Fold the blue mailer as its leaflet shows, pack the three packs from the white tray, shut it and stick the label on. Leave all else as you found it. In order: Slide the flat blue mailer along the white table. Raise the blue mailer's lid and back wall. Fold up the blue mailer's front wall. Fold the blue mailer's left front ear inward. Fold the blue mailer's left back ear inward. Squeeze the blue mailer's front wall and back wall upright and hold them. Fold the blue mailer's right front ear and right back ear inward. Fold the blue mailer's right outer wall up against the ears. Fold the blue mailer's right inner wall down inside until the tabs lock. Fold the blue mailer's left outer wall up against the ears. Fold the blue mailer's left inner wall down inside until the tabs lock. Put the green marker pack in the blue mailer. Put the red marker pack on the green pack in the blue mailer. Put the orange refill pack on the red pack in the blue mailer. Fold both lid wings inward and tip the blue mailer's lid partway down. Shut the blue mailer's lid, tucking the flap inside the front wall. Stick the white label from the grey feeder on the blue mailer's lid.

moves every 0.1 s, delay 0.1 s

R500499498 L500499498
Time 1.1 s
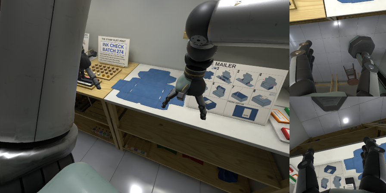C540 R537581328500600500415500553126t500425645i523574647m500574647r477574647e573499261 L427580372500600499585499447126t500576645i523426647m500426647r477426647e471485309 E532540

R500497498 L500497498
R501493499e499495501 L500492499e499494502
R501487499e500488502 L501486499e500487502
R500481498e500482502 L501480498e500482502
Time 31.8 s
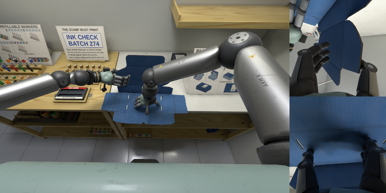C555 R504662347498598521400497501126t500424645i523575646m500574647r477574647e565549321 L469623373579542544447511584047t500534645i523470647m500470647r477470646e368569280 E501555

R503509501484500498500 L506509546476490493500
R502508500487500498500 L499508535480491495500
Rt500507503i500488505 L484496514490495497500
Rt500507502 L473488496
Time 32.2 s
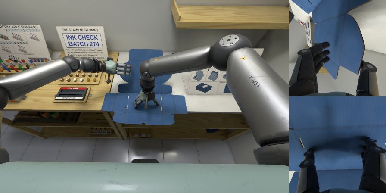C555 R503663347500600500400500501126t500425646i523574646m500575646r477574647e560551321 L469626390579548540440541569045t500533645i523470647m500470647r477470646e380570294 E501555

R503507497500500500500m500499500 L468484490
L470485491
Ri500489503 L471486492
R502505497t500507502 L474492484500502505500
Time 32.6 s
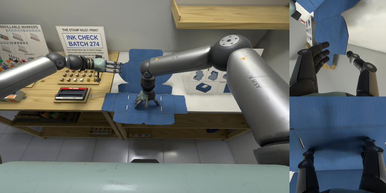C555 R504663347500600501400500501126t500425645i523574647m500575646r477574647e561551321 L457621387578547540440542568045t500533645i523470647m500470647r477470646e373567288 E501555

R502499497m500499501 L477506467500505514500
R503493497t500506502 L481517454500508521500
R503488498 L482519450500510523500
R503486502t500498499i500501500 L482519449499510523500
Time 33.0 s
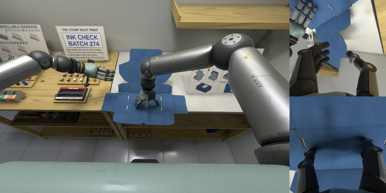C555 R504661346500600500400500501126t500430647i523565650m500574647r477574647e561550321 L445624371569564534438528573045t500533645i523470647m500470647r477470646e366560279 E501555

R505489506500501500500t500495499i500508498 L482520449499510523500e492487487
R507493508500502500500t500495498i500509497 L485521450499510523500e494489489
R508496510500502500500t500496499 L490521450499510524500e498493496
R509498511i500504498 L502520450502511524500
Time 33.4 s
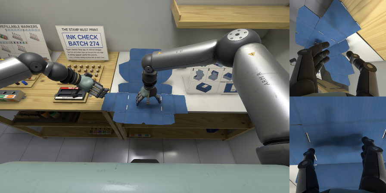C555 R506656349500600500400500503126t500426646i523571648m500574647r477574647e563547321 L437633349547585525444507582045t500533645i523470647m500470647r477470646e362554272 E501555

R509499511500502500500 L520518454506514521500
R509503510 L535518457509516520500
R507504510 L543514462510516518500e525506542
R506507508500501500500 L545513464509515516500
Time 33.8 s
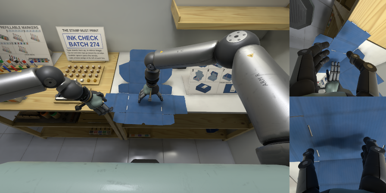C555 R510658355500600500400500505126t500424645i523574647m500574647r477574647e563548321 L446643330524593527464483592045t500533645i523470647m500470647r477470646e364557276 E501555

R504509505 L543512466509514516500
R502509502 L539511469508513514500
R501509499 L532509474507511511500
R501507499 L525507479505508509500e564504541
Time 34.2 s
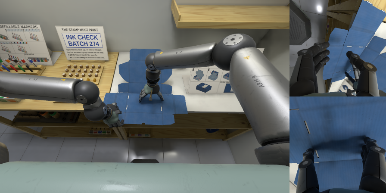C555 R510661357500600499400500506126t500424645i523574646m500574647r477574647e562550320 L463647315510593536490465593045t500533645i523470647m500470647r477470646e384559300 E501555

R501506498 L523506481504507508500e570490538
R501506498 L523506482505507508500e584475537
R502507498500500500500t500501500m500500499 L515504488504505506500e564478522
Le525491507
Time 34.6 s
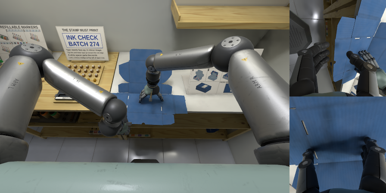C555 R510663357500600500400500506126t500423645i523574646m500574647r477574647e562552321 L472650309503591542505458591045t500533645i523470647m500470647r477470646e416556319 E501555

hold
hold
Rt500502501i500498501m500499501
hold
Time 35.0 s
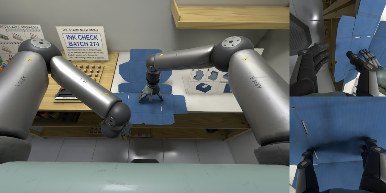C555 R511663357500600500400500506126t500423644i523575646m500574646r477575646e562552321 L472650308503591542506458590045t500533645i523470647m500470647r477470646e423553321 E501555

Rt500503501
Rm500499501 L501499498
Rt500503501i500498501
Rt500504501
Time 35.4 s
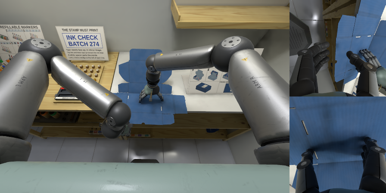C555 R510663357500600500400500506126t500423644i523575646m500575646r477575646e562552321 L472650308503591542506458590045t500533645i523470647m500470647r477470646e423553321 E501555

Rt500504502m500498501r500498501
hold
L501503498500499500500e504498502
R500505495i500497502 L503514496500497500500e519498503
R501506492500499499500t500505502m500498501 L504523495500496500500e528499503
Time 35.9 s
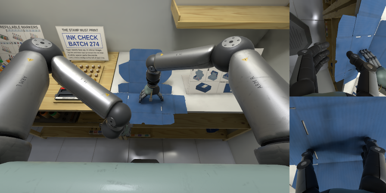C555 R511663357500600500400500506126t500423644i523575646m500575647r477575646e562552321 L473651308503591542505458591045t500533645i523470647m500470647r477470646e425553321 E501555

R501506490i500497501 L503527497500497500500e525499503
R500506488499498499500 L501527500e510507500
R500506487m500497501 L500528501
R500506488r500497501 L500524505
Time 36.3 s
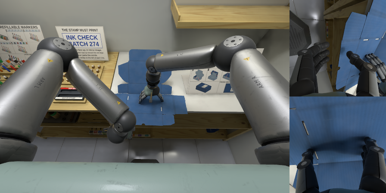C555 R510663355500600501400500505126t500424645i523575646m500575647r477575646e563551321 L473662307501591542501458591045t500533645i523470647m500470647r477470646e434554322 E501555

R500507491499499500500 L500511516e476508496
R501508494 L500500524e466503494
R501509494i500496502 L500496529t500500501e468497494
Rt500505503 L500493526e477490497
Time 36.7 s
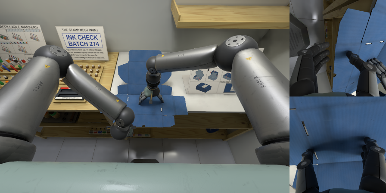C555 R510663354499600501400499504126t500424644i523574646m500574647r477574647e564551321 L474668312501591543501457590044t500532644i523470647m500470647r477470646e426559321 E501555

Rm500497501 L500485514
Rt500506503i500496501 L501477504
L501472503
L501473507
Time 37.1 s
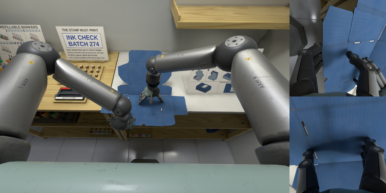C555 R510663354499600501400499504126t500423645i523574647m500574647r477573647e564551321 L474664320501591542502458591045t500532645i523469647m500469647r477469646e421554320 E501555

Rt500507502i500497501r500499500 L501475512
L501477516r500502500
L501482520i500503499m500503499
L501486524m500504499r500504500
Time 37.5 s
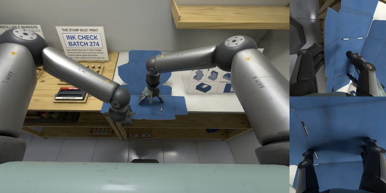C555 R510663354500600501400500504126t500424645i523574646m500574647r477574646e564551321 L474652325501591542501458591048t500532645i523467647m500467647r477467647e418545319 E501555

Rt500507503 L501491527i500504499r500505499
Ri500496502 L501497528500499500500i500505499m500505499r500506499
Rr500499501 L501503528i500505499m500505499e497500499
L500506524i500505499m500506499r500506499
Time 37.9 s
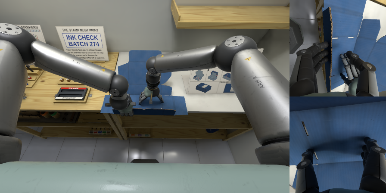C555 R510663354500600501400500504126t500424644i523574646m500574646r477574646e564551321 L474649336501591542501458591047t500532645i523467647m500467647r477467647e414543318 E501555

L500504514i500505499r500506499
L500501506r500506499
Rt500508503 Li500503500
Rr500498501 L500499497r500505499
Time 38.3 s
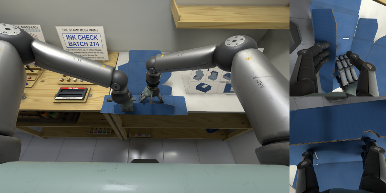C555 R510663354500600501400500504126t500424645i523574646m500574646r477574647e564551321 L474650342501591541501459591044t500532645i523471646m500470646r477469646e413543318 E501555

L500495485m500503500
Ri500495502 L500494474i500501500m500502500
L501499469i500499501m500500501r500502500
L501505469i500498501r500500501
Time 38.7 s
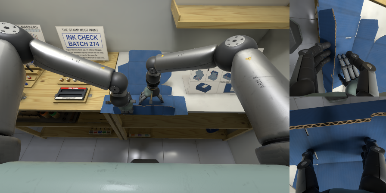C555 R510663354500600501400500504126t500424645i523575646m500574646r477574647e564551321 L474648336501591542501458591042t500532645i523473646m500473646r477473646e413542318 E501555

Rt500508504 L500513470i500497501m500498501r500499501
L500515476i500498500m500497500r500498501
L500509486r500497500
Lr500497500
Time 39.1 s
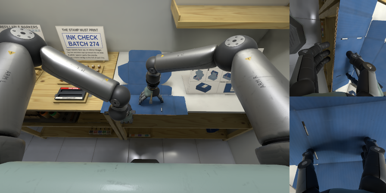C555 R510663354500600501400500504126t500424645i523574647m500574646r477574647e564551321 L474653324501591542501458591043t500532645i523470647m500471647r477473647e418546319 E501555

Rt500508503 L500500499
hold
Ri500495502 L497500500499501498500e489495498
L487501501496502493500e454493485
